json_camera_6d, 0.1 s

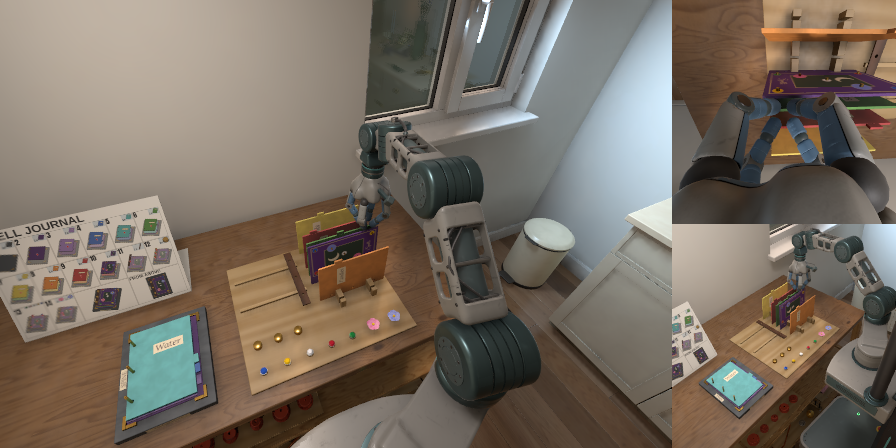R 89 -11 909, -4 77 64, -93 -27 27, 19, tips 0 -19 157, 19 0 157, 0 19 157, -19 0 157. Base. Camera 796, 0 -73 -69
{"arm": {"position": [0.089, -0.011, 0.909], "rotation": [-0.375, 0.584, -0.720, -0.926, -0.267, 0.266], "gripper": 0.019, "thumb": [0.000, -0.019, 0.157], "index": [0.019, 0.000, 0.157], "middle": [0.000, 0.019, 0.157], "ring": [-0.019, 0.000, 0.157]}, "base": [0.000, 0.000, 0.000]}

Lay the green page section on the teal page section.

{"arm": {"position": [0.088, -0.004, 0.916], "rotation": [-0.376, 0.584, -0.720, -0.926, -0.267, 0.267], "gripper": 0.020, "thumb": [0.000, -0.020, 0.157], "index": [0.019, 0.000, 0.157], "middle": [0.000, 0.019, 0.158], "ring": [-0.019, 0.000, 0.157]}, "base": [0.000, 0.000, 0.000]}
